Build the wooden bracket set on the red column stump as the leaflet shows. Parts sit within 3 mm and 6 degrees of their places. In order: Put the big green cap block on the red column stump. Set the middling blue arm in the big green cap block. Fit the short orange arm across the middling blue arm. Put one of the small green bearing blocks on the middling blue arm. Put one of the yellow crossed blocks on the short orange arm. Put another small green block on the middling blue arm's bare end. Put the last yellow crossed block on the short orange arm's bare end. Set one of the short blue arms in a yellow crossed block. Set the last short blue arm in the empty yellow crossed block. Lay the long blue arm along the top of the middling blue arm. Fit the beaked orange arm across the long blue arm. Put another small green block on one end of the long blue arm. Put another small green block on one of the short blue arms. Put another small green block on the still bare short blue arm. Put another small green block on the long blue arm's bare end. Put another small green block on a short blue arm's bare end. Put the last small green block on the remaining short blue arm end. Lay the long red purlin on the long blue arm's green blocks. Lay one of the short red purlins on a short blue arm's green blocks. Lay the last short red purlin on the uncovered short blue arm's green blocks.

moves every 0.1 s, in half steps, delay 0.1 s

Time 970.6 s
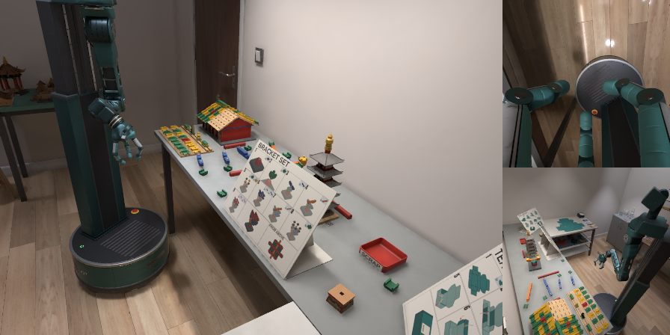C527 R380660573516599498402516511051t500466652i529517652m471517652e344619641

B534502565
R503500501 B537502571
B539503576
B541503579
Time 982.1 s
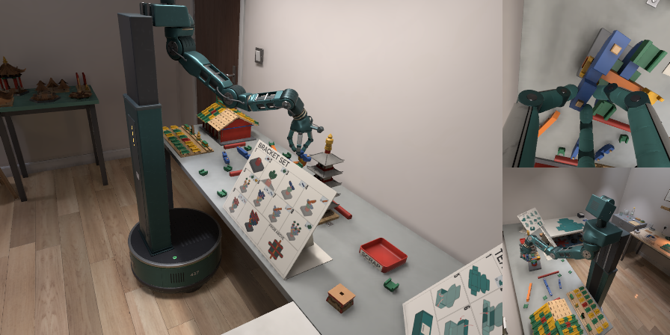C527 R561644579501600501406502466023t500479652i516509651m484509651e488595606

Ri500497500m500497500
Ri500497500m500497500
Ri500497499m500497499
Rt500504498i500498499m500498499
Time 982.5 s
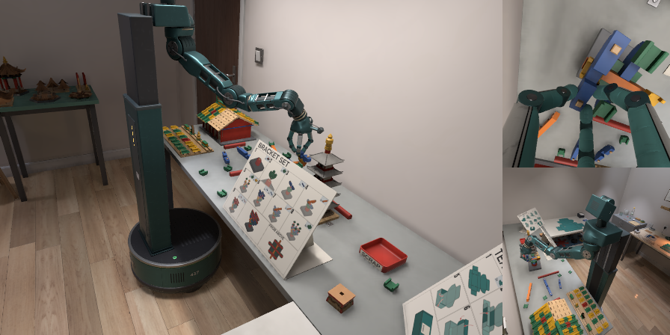C527 R561644579501600501406502466023t500479652i516509651m484510651e488595606

Rt500501500i500499500m500499500
Rt500499500i501500500m499500500
Rt500499500i502501500m498501500
Rt500498499i502501500m498501500
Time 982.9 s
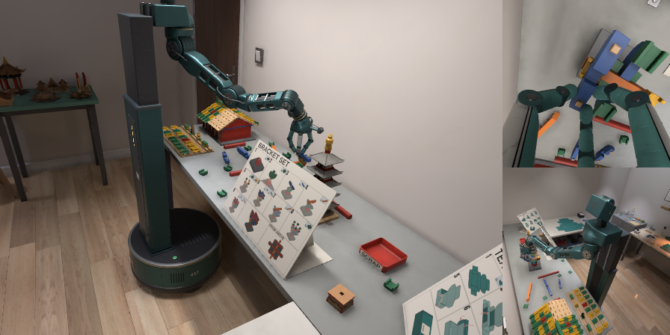C527 R561644579501600501406502466024t500477652i516509651m483510651e488595606

Rt500498499i503502500m497502500
Rt500493500i508504501m493504501
Rt500491501i511506501m490506501
hold
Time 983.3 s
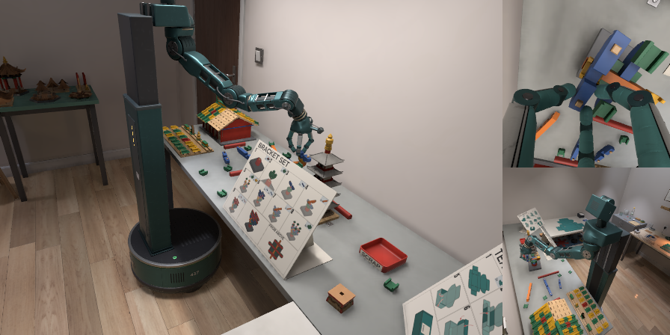C527 R561644579501600501406502466031t500474652i520511651m480512651e488595606

hold
hold
Rt500499500i501501500m499501500
hold
hold
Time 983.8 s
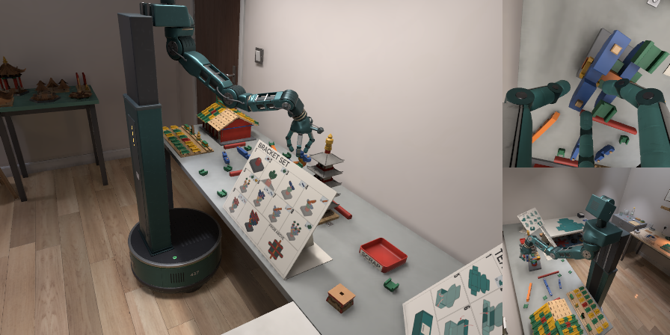C527 R561644579501600501406502466050t500467653i529517652m472516652e488595606

hold
R499484502
R497468505
R490464510
R480472519501502503500
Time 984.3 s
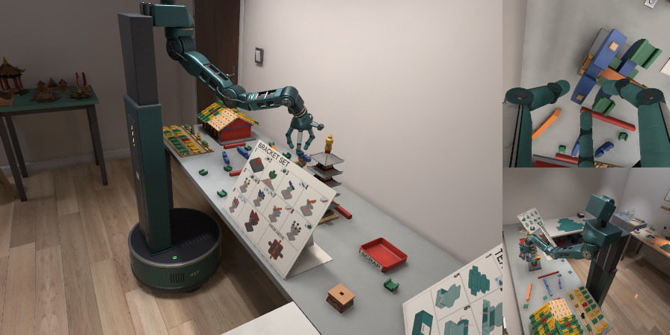C527 R561640579502600501406502466050t500466653i529517652m471517652e488595606

R464484535
R446494550
R428500567500502500500
R411502581500504500500
